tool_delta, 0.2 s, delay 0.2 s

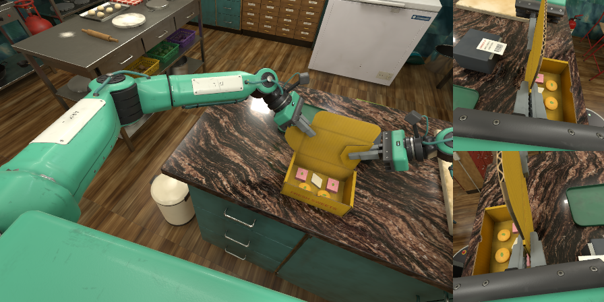R 374 507 399, -75 57 33, 40 0 92, 7. L 253 474 458, 75 57 -34, -41 0 -91, 2. Base. Head 17 51. Camera 1570, 0 78 63, 100 0 0

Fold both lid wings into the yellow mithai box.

R500502500499500501493 L500500491501501500542 B500500500
